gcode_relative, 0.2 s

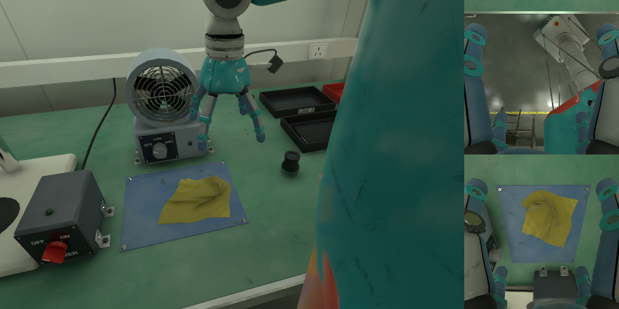R 328 -415 165, 0 2 -100, 0 100 2, 126, tips 0 -72 123, 73 0 123, 0 72 123, -72 0 123. L 353 -33 532, 0 0 -100, 0 -100 0, 126, tips 0 73 123, 73 0 123, 0 -73 123, -73 0 123. Camera 119 -75 408, 39 -68 -62, -87 -50 0

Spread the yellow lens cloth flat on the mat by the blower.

T1 G91 G1 X3.7 Y2.7 Z-6.9 A-0.1 B-0.1 C-0.8 S120.8
T1 M100 (thumb) 0.0 1.5 0.1
T1 M100 (index) -1.5 0.0 0.1
T1 M100 (middle) 0.0 -3.1 0.0
T1 M100 (ring) 2.3 0.0 0.0
